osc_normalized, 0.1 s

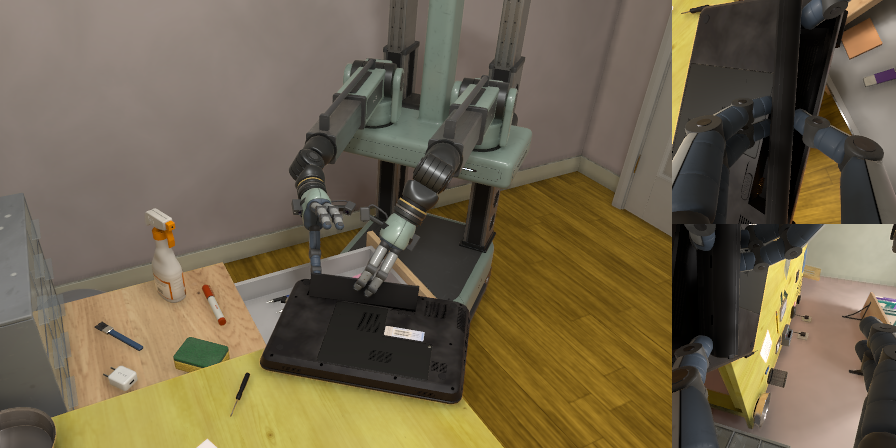R 872 104 362, 77 60 -21, 6 26 96, 126, tips 0 -75 146, 12 74 146, -12 74 146. L 849 178 293, 57 -28 -77, -80 -40 -45, 12, tips 0 14 144, 12 -15 146, -12 -16 146. Camera 1652 529 1000, -74 -38 -55, -46 89 1

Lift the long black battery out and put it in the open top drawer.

[-0.041, -0.025, 0.002, 0.000, 0.000, 0.000, -1.00, 0.000, 0.000, 0.000, 0.000, 0.000, 0.000, 0.000, 0.000, 0.000, 0.001, -0.003, 0.025, 0.000, 0.000, 0.000, 1.00, 0.000, 0.000, 0.000, 0.000, 0.000, 0.000, 0.000, 0.000, 0.000]
